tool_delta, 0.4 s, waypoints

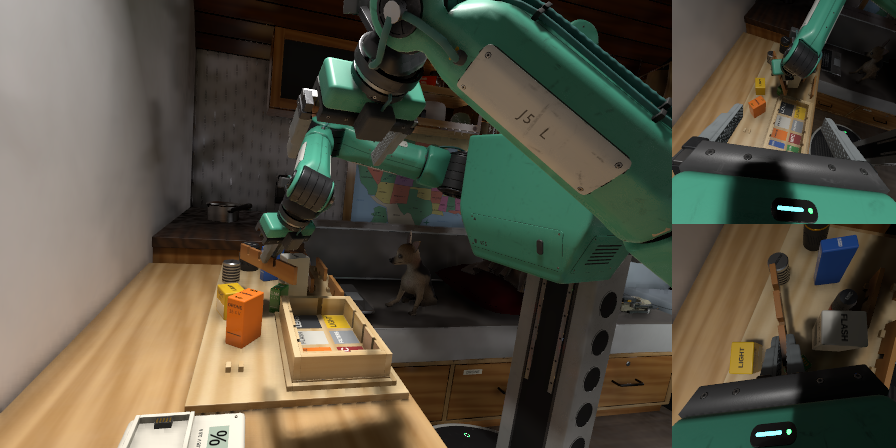R -131 206 776, -41 79 45, 74 0 67, 8. L 0 -24 479, -29 59 76, 93 -1 36, 110. Camera 1096, 1 15 99, 100 -10 0

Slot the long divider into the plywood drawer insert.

R479498472533500459492 L500500500500500500500
